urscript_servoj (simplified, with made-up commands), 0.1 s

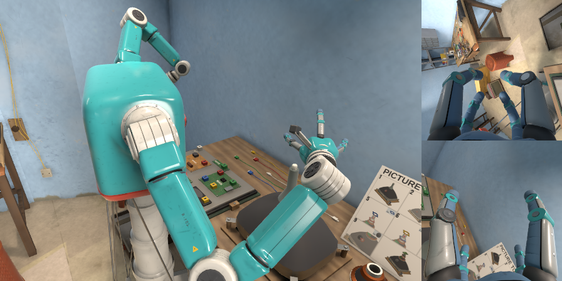R joints 10 43 23 116 108 -66 50, 437 -318 454, 54 84 -7, 84 -54 1, 126, tips 0 -73 123, 72 0 123, 0 72 123, -72 0 123. L joints -23 127 -6 127 -63 96 55, 114 505 343, -77 21 -61, 60 57 -56, 42, tips 0 28 123, 28 0 123, 0 -28 123, -28 0 123. Torso joints 511. Base. Camera -36 -856 801, 29 84 -47, 95 -32 0
right: servoj([0.1665, 0.7442, 0.3962, 2.0232, 1.8901, -1.1439, 0.8784])
right: rq_move(0)
right: set_thumb([0.000, -0.073, 0.123])
right: set_index([0.072, 0.000, 0.123])
right: set_middle([0.000, 0.072, 0.123])
right: set_ring([-0.072, 0.000, 0.123])
left: servoj([-0.4027, 2.2205, -0.1012, 2.2174, -1.1038, 1.6840, 0.9602])
left: rq_move(169)
left: set_thumb([0.000, 0.028, 0.123])
left: set_index([0.028, 0.000, 0.123])
left: set_middle([0.000, -0.028, 0.123])
left: set_ring([-0.028, 0.000, 0.123])
set_torso([0.511])
set_base([0.000, 0.000, 0.0000])

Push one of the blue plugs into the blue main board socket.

right: servoj([0.1644, 0.7441, 0.3977, 2.0259, 1.8909, -1.1438, 0.8791])
left: servoj([-0.4079, 2.2203, -0.0948, 2.2170, -1.1031, 1.6838, 0.9618])
left: set_index([0.029, 0.000, 0.123])
left: set_middle([0.000, -0.029, 0.123])
left: set_ring([-0.029, 0.000, 0.123])
set_base([-0.011, 0.004, -0.1030])
